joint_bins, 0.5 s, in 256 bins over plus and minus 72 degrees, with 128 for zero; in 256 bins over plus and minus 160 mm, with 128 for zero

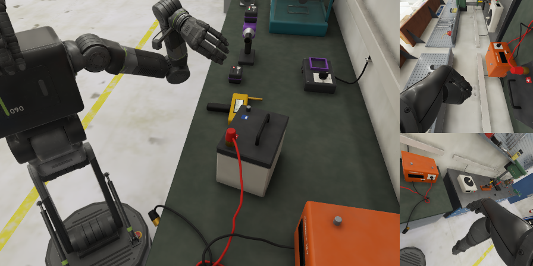R joints 138 6 -72 70 -86 112 -114, 367 27 1481, 0 0 -100, 100 0 0, 96, tips 15 -12 123, 21 106 124, 4 106 125, -13 107 122, -28 104 102. L joints -3 60 65 135 65 -88 -32, 316 509 1294, 57 60 -56, -82 48 -31, 0, tips 14 -43 124, 21 -52 126, 4 -53 125, -12 -51 122, -28 -53 109. Torso joints 377. Camera 960 50 1731, -63 38 -68, 53 85 -1

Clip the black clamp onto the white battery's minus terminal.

128 128 128 128 128 128 128 255 128 128 128 128 128 128 128 128 128 128 128 128 128 128 128 125 128 115 135 118 128 149 155 128 158 129 129 100 129 128 104 128 128 105 128 127 104 129 128
